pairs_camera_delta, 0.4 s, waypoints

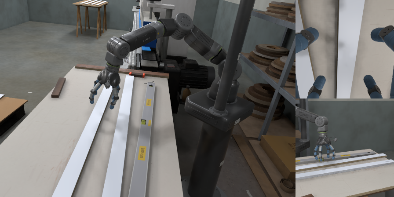R -203 3 1086, -32 85 42, -70 -51 50, 106, tips 0 -62 147, 61 1 147, 0 61 147, -62 0 146. Camera 610, 9 -89 -44

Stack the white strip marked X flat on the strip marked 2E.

position x=+110 y=+29 z=-7 rotation rx=+0.4 ry=-5.4 rz=+8.5 grip=+1 thumb thumb_x=+0 thumb_y=+0 thumb_z=+0 index index_x=+0 index_y=+0 index_z=+0 middle middle_x=+0 middle_y=+0 middle_z=+0 ring ring_x=+0 ring_y=+0 ring_z=+0
